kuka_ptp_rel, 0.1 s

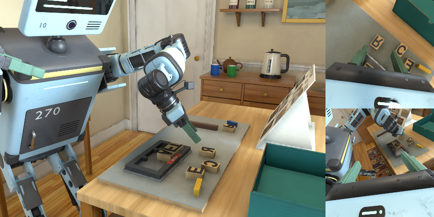R joints 94 56 -16 107 -47 88 -22, 415 -236 330, -1 91 -41, 100 -3 -9, 110. L joints 142 23 -113 99 -107 91 118, 596 181 93, 45 44 -78, 69 -72 -1, 64. Torso joints 357. Base. Camera 1055 -506 426, -62 72 -29, 75 66 1

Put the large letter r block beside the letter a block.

R: PTP_REL {A1 0.23, A2 -0.07, A3 -0.07, A4 -0.06, A5 -0.02, A6 0.04, A7 0.11}
L: PTP_REL {A1 -0.77, A2 -1.76, A3 -0.03, A4 -4.45, A5 2.29, A6 2.81, A7 3.07}
